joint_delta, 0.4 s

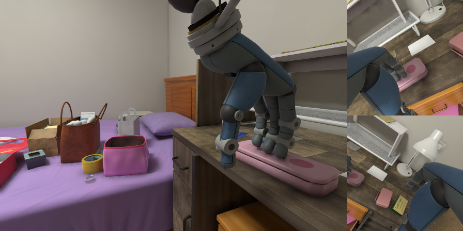R joints 138 2 51 112 86 50 -72, 596 65 1030, 0 0 -100, 100 0 0, 154, tips 26 -17 196, 37 167 199, 7 168 200, -22 168 194. L joints 127 -3 -15 114 -30 26 33, 665 365 813, -2 -1 -100, -100 -6 2, 108, tips 26 -8 198, 37 -141 200, 7 -141 199, -22 -142 193. Torso joints 247. Camera 403 134 941, 36 92 -18, 93 -36 -1

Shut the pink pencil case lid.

R498499500495503500495500 L495533525462455420517501t500500500i500499500m499499501r500500500
